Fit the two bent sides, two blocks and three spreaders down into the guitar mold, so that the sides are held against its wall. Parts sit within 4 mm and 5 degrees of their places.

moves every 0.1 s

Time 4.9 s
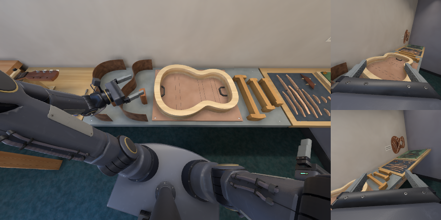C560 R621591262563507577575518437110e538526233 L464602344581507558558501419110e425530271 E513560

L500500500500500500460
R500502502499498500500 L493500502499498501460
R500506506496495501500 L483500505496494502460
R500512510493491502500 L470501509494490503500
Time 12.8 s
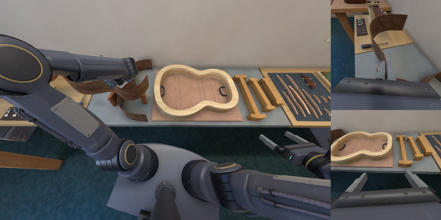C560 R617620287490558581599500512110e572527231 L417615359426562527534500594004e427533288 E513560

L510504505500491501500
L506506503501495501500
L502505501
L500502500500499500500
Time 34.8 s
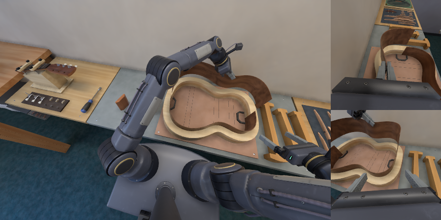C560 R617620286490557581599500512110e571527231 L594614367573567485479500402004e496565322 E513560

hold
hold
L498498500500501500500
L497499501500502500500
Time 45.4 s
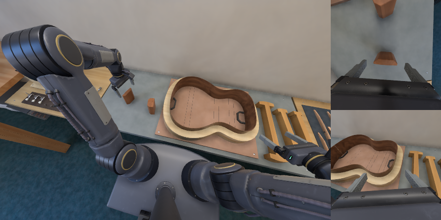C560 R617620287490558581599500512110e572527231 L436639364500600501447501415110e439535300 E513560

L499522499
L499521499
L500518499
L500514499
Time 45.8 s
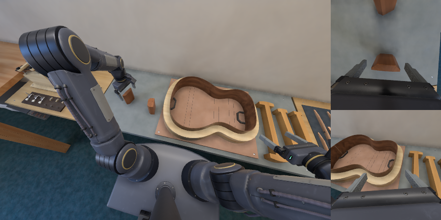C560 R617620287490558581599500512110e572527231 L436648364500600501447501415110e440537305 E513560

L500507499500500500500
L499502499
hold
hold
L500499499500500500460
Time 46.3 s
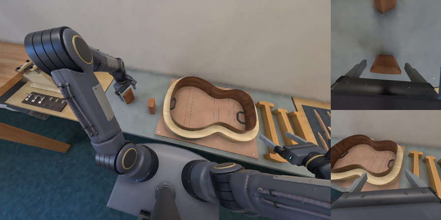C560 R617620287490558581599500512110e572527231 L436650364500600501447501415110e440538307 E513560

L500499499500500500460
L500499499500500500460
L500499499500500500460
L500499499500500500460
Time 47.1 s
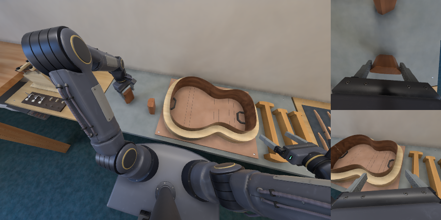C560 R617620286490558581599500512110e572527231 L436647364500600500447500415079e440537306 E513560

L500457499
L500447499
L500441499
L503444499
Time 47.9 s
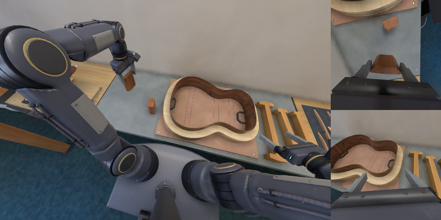C560 R617620287490558581599500512110e572527231 L451612363499600499452499412079e438530289 E513560

L558500493498493502500
L557500493498493501500
L557500492499494501500
L557500493499494501500
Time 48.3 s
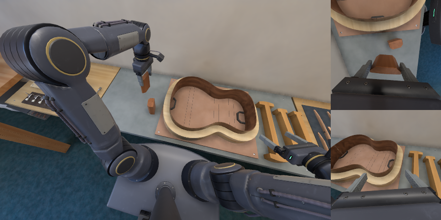C560 R617620287490558581599500512110e572527231 L471613361496600497460496408079e447530293 E513560

L558500493499493501500
L558499493498493501500
L557499493498493501500
L557500493499494501500
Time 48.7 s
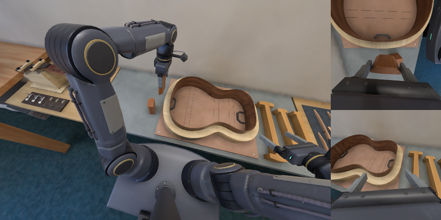C560 R617620287490558581599500512110e572527231 L495613358495600494469493405079e459532297 E513560

L554508494499494501500
L547518494499495501500
L531535496499496501500
L514547497
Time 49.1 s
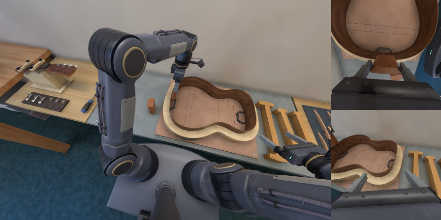C560 R617620287490558581599500512110e571527231 L514623356493599492477490403079e473536302 E513560

L502548499
L499540499
L498530499
L499521499
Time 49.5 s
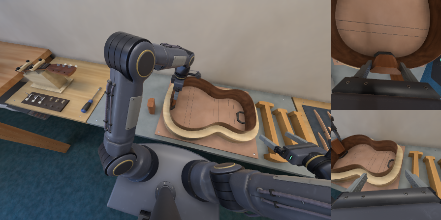C560 R617620286490558581599500512110e572527231 L515639356493599492477490403079e478540307 E513560

L499512500
hold
hold
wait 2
L498499499
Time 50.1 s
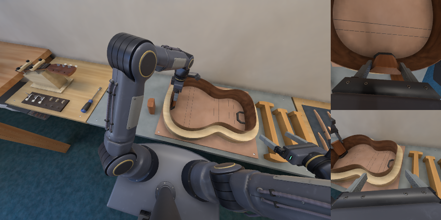C560 R617620286490557581599500512110e572527231 L515641357493599492477491403079e478541308 E513560

L497499499
hold
hold
hold
L494503500500500499500
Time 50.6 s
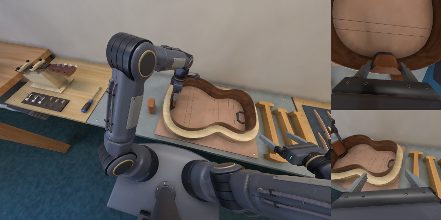C560 R617620286490557581599500512110e572527231 L515641356493599492477491403079e478541308 E513560

L489506501
L489507502
L493505501
L497506500
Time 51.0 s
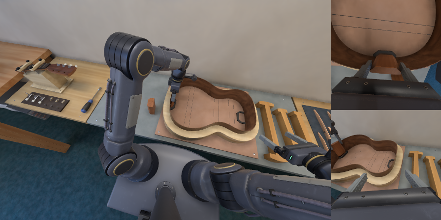C560 R617620286490557581599500512110e572527231 L512643357495600492477491403079e477541309 E513560

L497507500
L498505501
hold
L498500501501500501500
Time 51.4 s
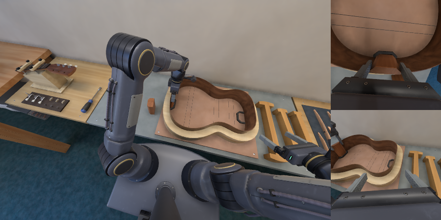C560 R617620286490557581599500512110e572527231 L511645358495600492477491403079e477542310 E513560

L498500501502500500500
L497500500504500499500
L497501498505500498500
L497502496506500498500
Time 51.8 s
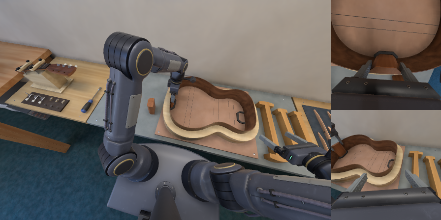C560 R617620286490557581599500512110e572527231 L511646357497600495476495403079e476541308 E513560

L497502496505500498500
L498503497503500499500
L498504498
L498502498501499500500
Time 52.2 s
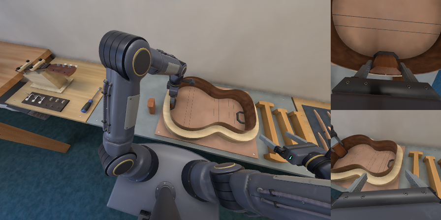C560 R617620287490558581599500512110e572527231 L511647357499600500476500403079e475540307 E513560

hold
hold
hold
L499499499500500500500
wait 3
L499499499500500500511
hold
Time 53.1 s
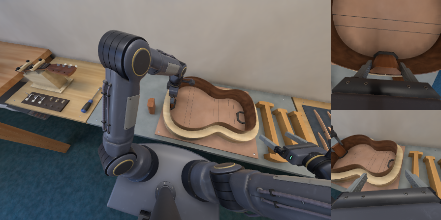C560 R617620286490558581599500512110e572527231 L511647356499600501477501403079e475539306 E513560

hold
hold
hold
hold
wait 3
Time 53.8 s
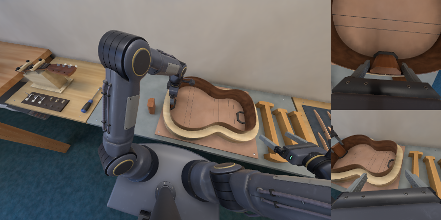C560 R617620286490557581599500512110e572527231 L511647356499600501477501403090e475539306 E513560

hold
L499496500
L499485499
L497473498500500498500
L492462496499499495500
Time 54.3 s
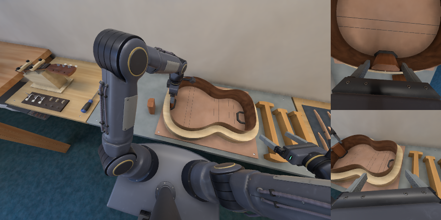C560 R617620286490557581599500512110e572527231 L511642356500600501477501403090e473537304 E513560

L485461495498498491500
L478473494498497486500
L474486492497497482500
L473494491497497481500
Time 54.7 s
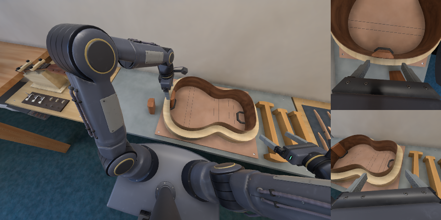C560 R617620287490557581599500512110e572527231 L503630354518598498480502402090e456532298 E513560

L473497492497497481500
L473498492497497481500
L472498491497497481500
L473497491497497481500
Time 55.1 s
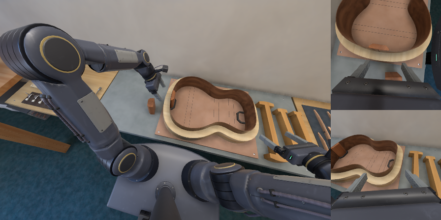C560 R617620287490557581599500512110e572527231 L492630351544590496485503401090e441532294 E513560

L473496492497497481500
L473496492497497481500
L472497492497497481500
L472498492497497481500
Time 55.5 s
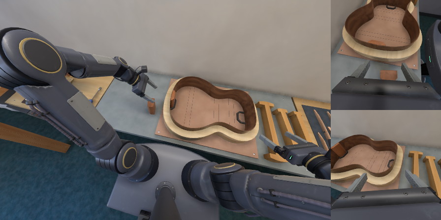C560 R617620287490557581599500512110e572527231 L483628348564577495490502401090e432533292 E513560

L473501493497497482500
L477508493498498485500
L483514495498499489500
L491519497
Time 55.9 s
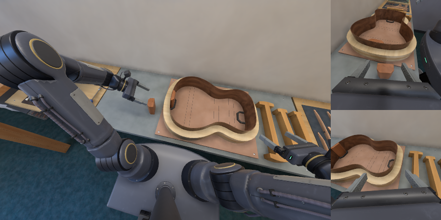C560 R617620287490557581599500512110e572527232 L472631345581558496494500400090e427537298 E513560

L497518499500500498500
L500511499
hold
hold
hold
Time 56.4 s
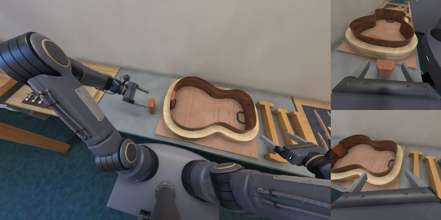C560 R617620287490558581599500512110e572527231 L471636345582557496494500400090e426539302 E513560

hold
L500500499
L501500499
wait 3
L500499499500500500506
hold
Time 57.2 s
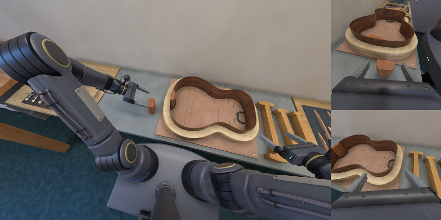C560 R617620287490558581599500512110e572527231 L472636345582557496494500400090e427539302 E513560

hold
hold
hold
hold
L501504499
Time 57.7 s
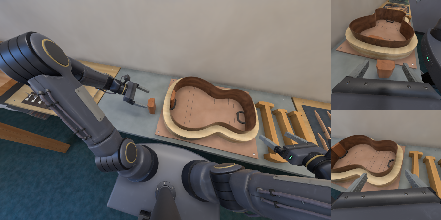C560 R617620287490558581599500512110e572527231 L472636345582557495494500400096e427539302 E513560

L506514498
L510522498
L511526498
L510524499500500501500
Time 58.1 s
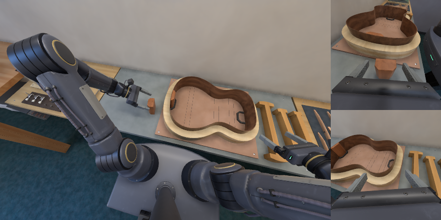C560 R617620287490558581599500512110e572527231 L475644345582557495494500400096e427543308 E513560

L509521499
L506514499
L502506498
L500501498500500500500
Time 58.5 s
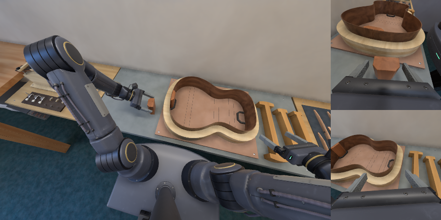C560 R617620287490558581599500512110e572527231 L478650344582557495494500400096e427546313 E513560

hold
hold
L500499500500500500460
L500499500500500500460
L500500499500500500460
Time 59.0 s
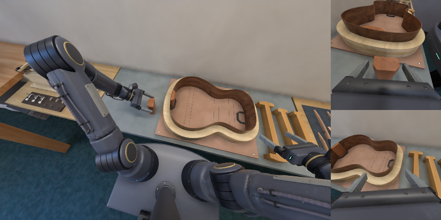C560 R617620287490558581599500512110e572527231 L478650345582558495494500400096e427546313 E513560

hold
L500499499500500500460
L500499499500500500460
L500499499500500500460
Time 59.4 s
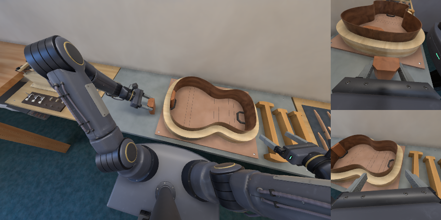C560 R617620287490558581599500512110e572527231 L478650344582558495494500400066e427546313 E513560

L500499499500500500490
L500494499500500500490
L499483499500500500490
L499468499
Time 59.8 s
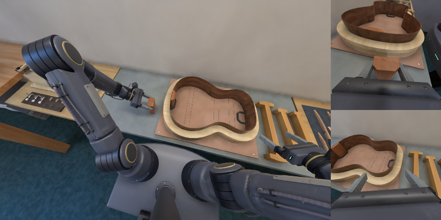C560 R617620286490558581599500512110e572527231 L478648344581558495494499400065e427545311 E513560

L500453499
L505446498
L516447497500501499500
L530454496
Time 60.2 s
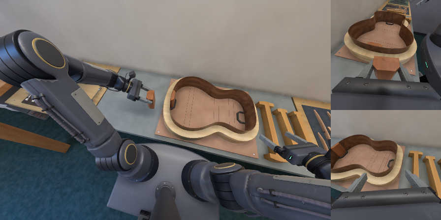C560 R617620287490558581599500512110e572527231 L479631344581558495494499400065e429535296 E513560

L544466495499502500500
L552479494499502500500
L556488494499502499500
L556494494499502499500
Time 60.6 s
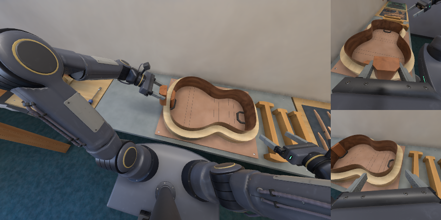C560 R617620287490558581599500512110e572527232 L500618342581558492491498400065e432533292 E513560

L557498494499502499500
L558499494499502499500
L558500493
L558499493499501500500
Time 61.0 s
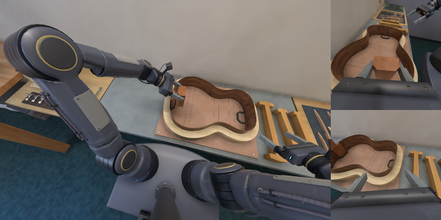C560 R617620287490558581599500512110e572527231 L524618340581557488488496401065e440534299 E513560

L556499494499502500500
L557499494499502499500
L558500494499502499500
L558500494
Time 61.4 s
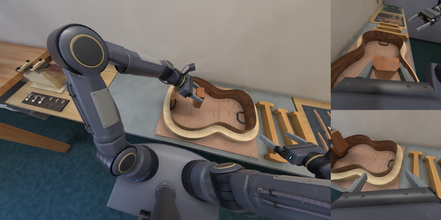C560 R617620287490558581599500512110e572527231 L548617338581556485485494401065e452537307 E513560

L556500494499501500500
L556499494499502499500
L557499494499502499500
L556500495499502499500
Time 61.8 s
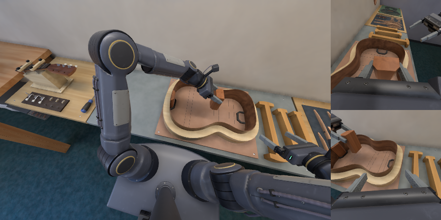C560 R617620286490558581599500512110e572527231 L569617336581556482483493402065e468541312 E513560

L556500495
L557500495500501500500
L556500495500502500500
L556503495499502499500
